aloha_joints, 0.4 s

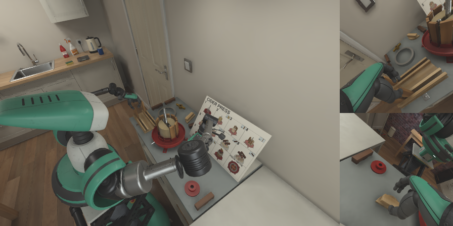R joints 118 39 -129 78 -45 98 38, 464 -253 75, 0 0 -100, -98 19 0, 44, tips 15 18 124, 24 76 125, 6 76 125, -10 40 66, -21 38 59. L joints 130 93 -115 126 80 -60 19, 455 319 148, 0 0 -100, -96 28 0, 23, tips 15 -28 124, 24 -66 125, 6 -66 125, -10 -40 66, -21 -39 59. Torso joints 221. Base. Camera 59 -579 831, 48 60 -64, 72 -69 -11
[2.262, 1.632, -2.015, 2.194, 1.404, -1.045, 0.332, 0.24, 0.015, -0.028, 0.124, 0.024, -0.066, 0.125, 0.006, -0.066, 0.125, -0.010, -0.040, 0.066, -0.021, -0.039, 0.059, 2.062, 0.679, -2.250, 1.358, -0.787, 1.706, 0.662, 0.46, 0.015, 0.018, 0.124, 0.024, 0.076, 0.125, 0.006, 0.076, 0.125, -0.010, 0.040, 0.066, -0.021, 0.038, 0.059, 0.221, 0.000, 0.000, 0.000]

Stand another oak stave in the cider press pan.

[2.216, 1.672, -2.027, 2.188, 1.339, -1.019, 0.353, 0.10, 0.015, -0.035, 0.124, 0.024, -0.059, 0.125, 0.006, -0.058, 0.125, -0.010, -0.040, 0.066, -0.021, -0.039, 0.059, 2.063, 0.680, -2.251, 1.360, -0.788, 1.706, 0.664, 0.45, 0.015, 0.017, 0.124, 0.024, 0.077, 0.125, 0.006, 0.077, 0.125, -0.010, 0.040, 0.065, -0.021, 0.039, 0.059, 0.221, 0.000, 0.000, 0.000]
